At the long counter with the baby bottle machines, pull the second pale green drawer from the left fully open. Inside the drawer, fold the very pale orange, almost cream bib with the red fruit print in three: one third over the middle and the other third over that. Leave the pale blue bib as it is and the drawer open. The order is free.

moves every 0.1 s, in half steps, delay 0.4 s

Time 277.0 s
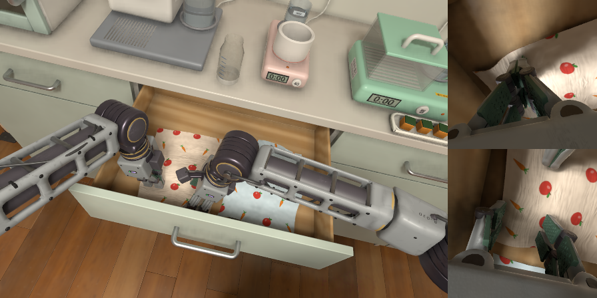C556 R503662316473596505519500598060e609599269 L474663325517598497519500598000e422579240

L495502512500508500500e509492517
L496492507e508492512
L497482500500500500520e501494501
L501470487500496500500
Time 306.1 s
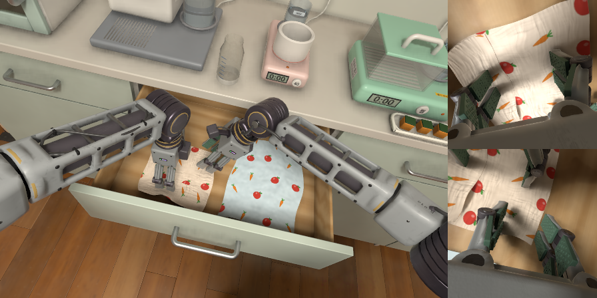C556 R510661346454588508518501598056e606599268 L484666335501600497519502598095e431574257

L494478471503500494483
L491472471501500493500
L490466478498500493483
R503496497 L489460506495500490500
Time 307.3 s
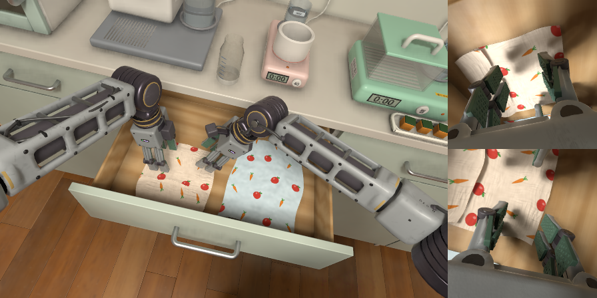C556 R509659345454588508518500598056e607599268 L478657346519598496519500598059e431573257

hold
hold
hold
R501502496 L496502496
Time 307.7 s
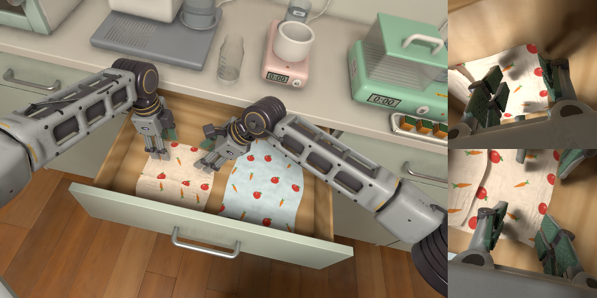C556 R508659344454588508518500598056e607599268 L478660352520598496519500598059e435574262

R503508497 L491506495
R503510497 L493512496
R503510497500502500491 L497510497500500500490
R504504498 L501504499
R504504498500500500484 L503502497497500500482
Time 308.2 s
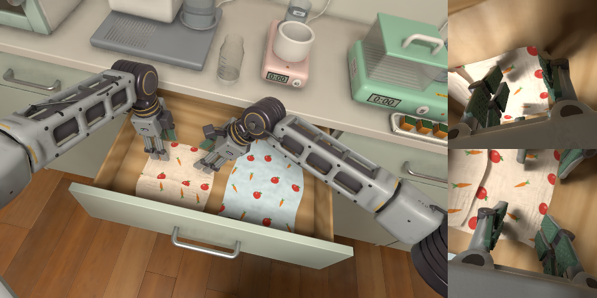C556 R508660344454588508518500598056e606599268 L477662351520598496519500598059e434574262

R506504500 L503502497497500500500
R506504500499500499490 L504502496497500500490
R506504500499500499490 L504502496500500500490
R504504498497500500490 L504504496500500500490
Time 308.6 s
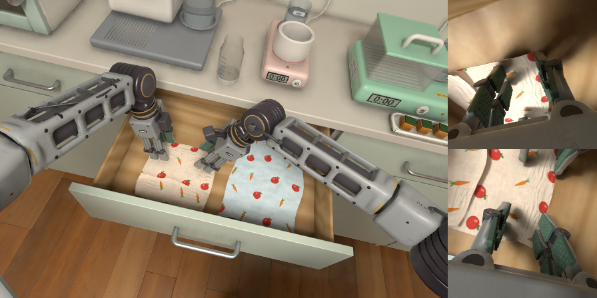C556 R508660345454588510519499598040e606600268 L477663352520598497519500598041e435575262

R504504498 L506504497497500500490
R504504498497500500490 L504504498497500500490
R504504498499500499500e483488498 L504502498499500499490
R504504498499500499494e486478498 L504502498500500500494
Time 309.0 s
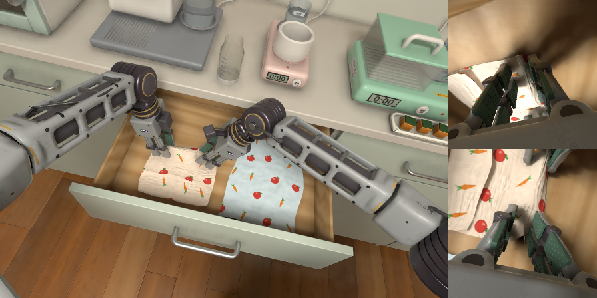C556 R509660345454589509519499598020e605599268 L477662352520598497519499598022e435575262

R507502498500500500495e487484502 L506500497
R508502500e490498499 L506498497
R508500500 L504496498
R504496498500502500500 L503494497501500499500
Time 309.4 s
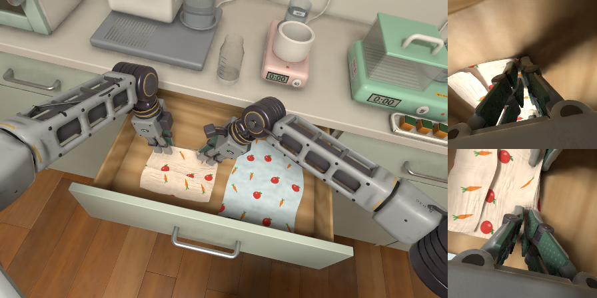C556 R509661346455589509518500598003e604596268 L478663352520598496519500598003e435575263

R504494498504502498500 L503492497504500498500
R501492496507500498500 L500490497508500500500
L500490497
hold
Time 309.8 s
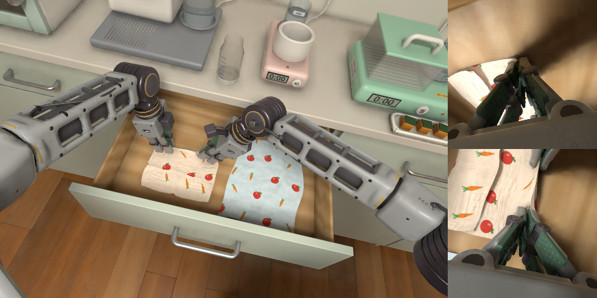C556 R509661346455589509519500598003e605596268 L478663352521598496519500598003e435575263

hold
hold
R504488496501500499500 L501488496501500499500
R504480493503500497500 L501480493504500498500
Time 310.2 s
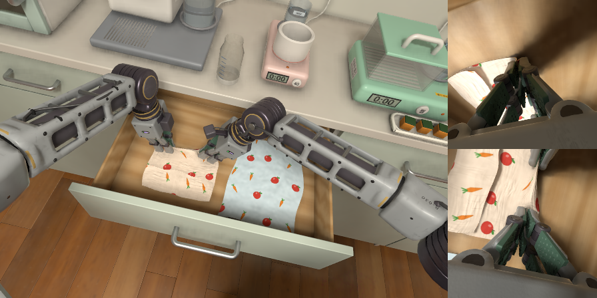C556 R509660346456589512519497598002e606595269 L478662352521598500519496598003e434575261

R501470487508500497500 L501470490510500498500
R499466483513500495500 L501464484513500498500
R499466477515500495500 L499462480515500498500
R496468475515500495500 L497466476517500496500
R496474469517500494500 L497474470520500496500
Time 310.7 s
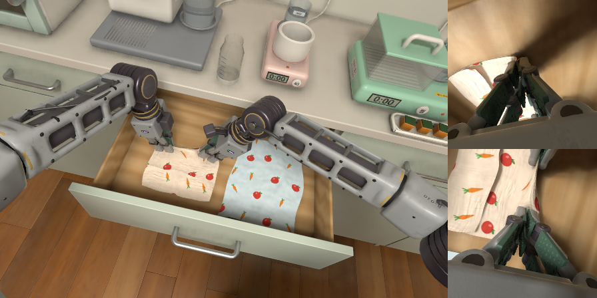C556 R509658346457589513519495598002e609593270 L478660351522598502519494598003e431575258

R495480463517500494500 L496482466520500496500
R495490461518500495500 L495490463521500495500
R494498462518502495500 L497496465521500495500
R494506465517502494500 L497506468520500496500
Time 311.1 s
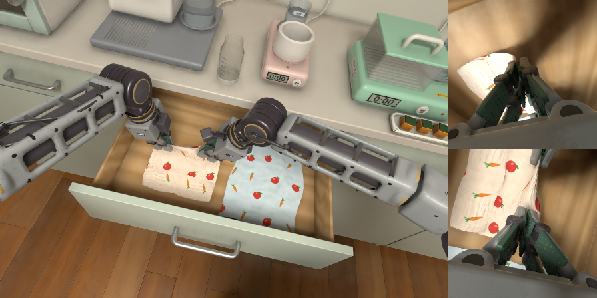C556 R508651341461589523518483597002e616587272 L477653347524596513518482597003e425576246

R496512469517500494500 L497512470520500496500
R497516473517500494500 L496516475517500496500
R499514480515502495500 L498514479514500496500
R499510486511500497500 L501510487511500497500
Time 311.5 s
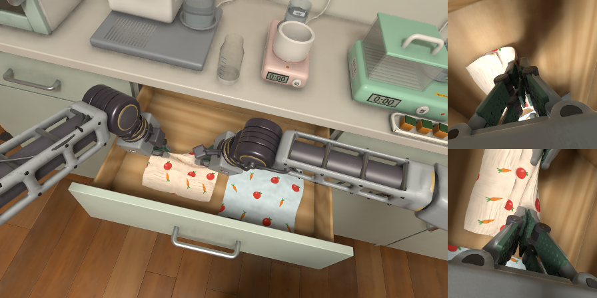C556 R506650333465586536518469593002e618582273 L476652340526592528518467593003e420580232

R501508490506500497500 L500506492507500498500
R500502494 L500502494504500498500
hold
hold
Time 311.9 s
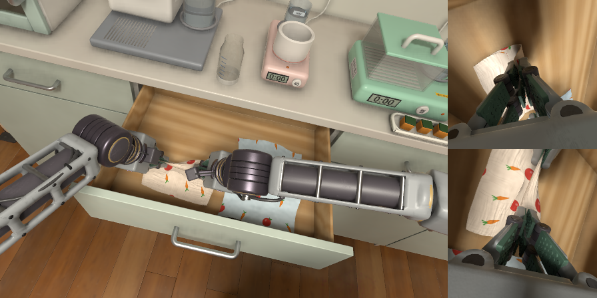C556 R506654328469583546517458589002e617580273 L475656335529587539516455588003e418583223

hold
R503494494492500503509 L501494496489500503509
R501492490480500504523 L500492492478500507523
R499492489473500503500 L501492490471500509500
